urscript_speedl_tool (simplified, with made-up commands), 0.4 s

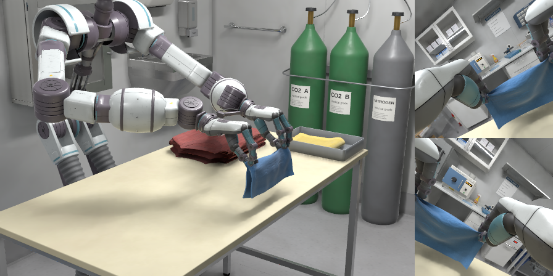R 134 597 1726, 45 83 -33, 67 -56 -49, 0, tips 22 44 154, 31 63 155, 6 64 154. L 250 599 1891, 45 83 -32, -67 56 49, 0, tips 22 -45 154, 29 -67 156, 6 -64 155. Base. Camera 764, 0 29 96, 100 0 0

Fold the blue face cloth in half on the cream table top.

right: speedl(in_tool([0.000, 0.000, 0.000, 0.00, 0.00, 0.00]), a=5)
right: rq_move(255)
right: set_thumb([0.000, 0.000, 0.000])
right: set_index([0.000, 0.000, 0.000])
right: set_middle([0.000, 0.000, 0.000])
left: speedl(in_tool([0.000, 0.000, 0.000, 0.00, 0.00, 0.00]), a=5)
left: rq_move(255)
left: set_thumb([0.000, 0.000, 0.000])
left: set_index([0.000, 0.000, 0.000])
left: set_middle([0.000, 0.000, 0.000])
set_base([0.000, 0.000, 0.000])
